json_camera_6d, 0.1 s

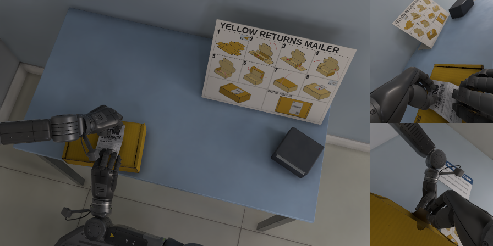R -244 95 1235, 11 -75 65, 5 -65 -76, 0, tips 15 43 123, 22 52 126, 3 54 125, -13 47 120, -27 50 109. L -231 23 1274, -1 30 95, -79 58 -19, 12, tips 14 -33 124, 21 -60 125, 4 -61 125, -12 -61 122, -28 -63 110. Base. Camera 2082, 1 -32 -95
{"right": {"position": [-0.244, 0.095, 1.235], "rotation": [-0.992, -0.119, 0.031, 0.055, -0.653, -0.755], "gripper": 0.000, "thumb": [0.015, 0.043, 0.123], "index": [0.022, 0.052, 0.126], "middle": [0.003, 0.054, 0.125], "ring": [-0.013, 0.047, 0.120], "little": [-0.027, 0.050, 0.109]}, "left": {"position": [-0.231, 0.023, 1.274], "rotation": [0.607, 0.761, -0.231, -0.795, 0.576, -0.190], "gripper": 0.012, "thumb": [0.014, -0.033, 0.124], "index": [0.021, -0.060, 0.125], "middle": [0.004, -0.061, 0.125], "ring": [-0.012, -0.061, 0.122], "little": [-0.028, -0.063, 0.110]}, "base": [0.000, 0.000, 0.000]}

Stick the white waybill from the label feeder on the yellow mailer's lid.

{"right": {"position": [-0.244, 0.095, 1.235], "rotation": [-0.992, -0.119, 0.030, 0.056, -0.654, -0.754], "gripper": 0.000, "thumb": [0.018, 0.060, 0.116], "index": [0.020, 0.038, 0.119], "middle": [0.004, 0.047, 0.122], "ring": [-0.012, 0.047, 0.120], "little": [-0.027, 0.050, 0.109]}, "left": {"position": [-0.233, 0.027, 1.282], "rotation": [0.607, 0.761, -0.231, -0.795, 0.575, -0.195], "gripper": 0.013, "thumb": [0.015, -0.033, 0.124], "index": [0.021, -0.060, 0.125], "middle": [0.004, -0.061, 0.125], "ring": [-0.012, -0.061, 0.122], "little": [-0.028, -0.063, 0.110]}, "base": [0.000, 0.000, 0.000]}
